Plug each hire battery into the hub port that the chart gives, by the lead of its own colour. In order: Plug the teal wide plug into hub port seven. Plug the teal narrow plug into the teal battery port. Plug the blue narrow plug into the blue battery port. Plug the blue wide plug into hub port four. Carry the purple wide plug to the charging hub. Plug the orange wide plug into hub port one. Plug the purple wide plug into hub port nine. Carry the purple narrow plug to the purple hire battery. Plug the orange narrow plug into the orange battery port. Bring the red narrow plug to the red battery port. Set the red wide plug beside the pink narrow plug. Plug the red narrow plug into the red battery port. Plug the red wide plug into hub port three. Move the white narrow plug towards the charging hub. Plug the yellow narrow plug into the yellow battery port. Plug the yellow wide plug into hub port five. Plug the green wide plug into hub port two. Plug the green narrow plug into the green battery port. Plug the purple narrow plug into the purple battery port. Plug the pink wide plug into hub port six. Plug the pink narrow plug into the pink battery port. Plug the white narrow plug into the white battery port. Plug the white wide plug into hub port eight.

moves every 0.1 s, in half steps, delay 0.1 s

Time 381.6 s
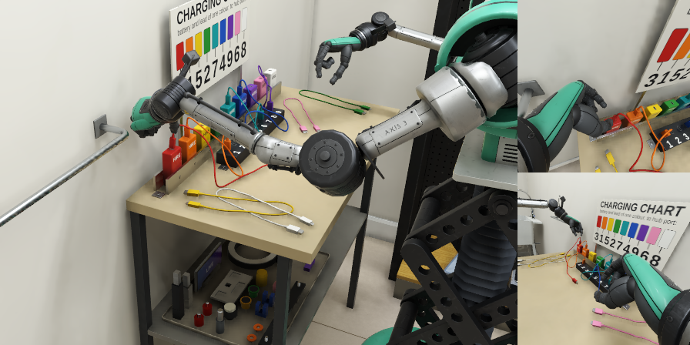C530 R552649632470578445410458490014t515526625i515567625m507544574r491540566l478539559e661629624 L455649550522578558592504460014t515474624i515433625m507457574r490460566l478461559e536623464

hold
hold
hold
L503506503
L505514507
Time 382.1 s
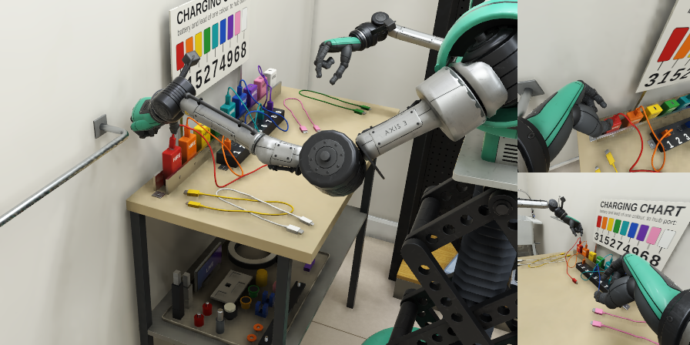C530 R552649632470578445410458490014t515526625i515567625m507544574r491540566l478539559e661629624 L455650550522578558592504460014t515474624i515433625m507457574r490460566l478461559e536623464

L508524514
L507530516
L508532518
L507528516
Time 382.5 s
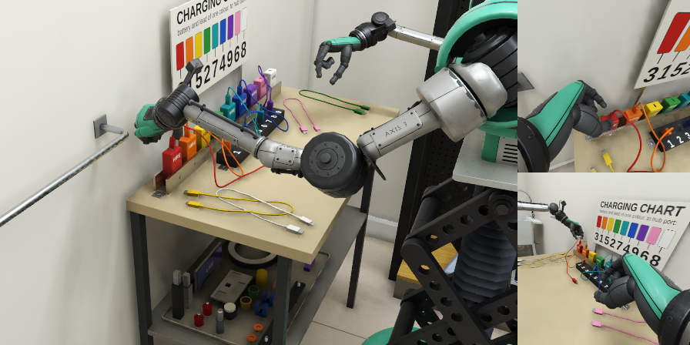C530 R552649632470578445410458490014t515526625i515567625m507544574r491540566l478539559e661629624 L456655553522578558592504460014t515474624i515433625m507457574r490460566l478461559e537624466

L507522512
L506516508
L502510505
L502506504
